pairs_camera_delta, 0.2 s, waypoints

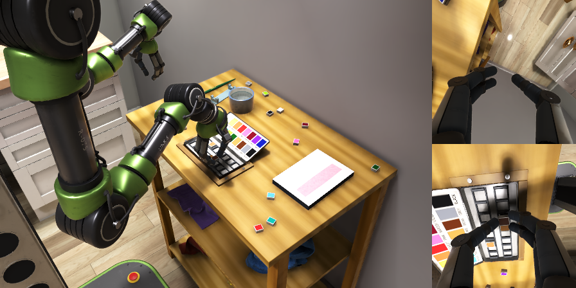R -4 33 1100, 6 76 65, -81 42 -42, 15, tips 0 -17 145, 12 15 146, -12 15 146. L -233 -253 1409, 6 76 65, -84 -31 44, 25, tips 0 22 145, 12 -20 146, -12 -20 146. Base. Camera 771, -6 -76 -65

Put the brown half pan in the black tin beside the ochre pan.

R: position x=+0 y=+5 z=+4 rotation rx=-0.3 ry=+0.7 rz=+0.4 grip=-14 thumb thumb_x=+0 thumb_y=+3 thumb_z=-1 index index_x=+0 index_y=-3 index_z=-1 middle middle_x=+0 middle_y=-2 middle_z=+0 | L: position x=+0 y=+0 z=+0 thumb thumb_x=+0 thumb_y=+0 thumb_z=+0 index index_x=+0 index_y=+0 index_z=+0 middle middle_x=+0 middle_y=+0 middle_z=+0 | base forward=+0 left=+0 turn_left=+0.0
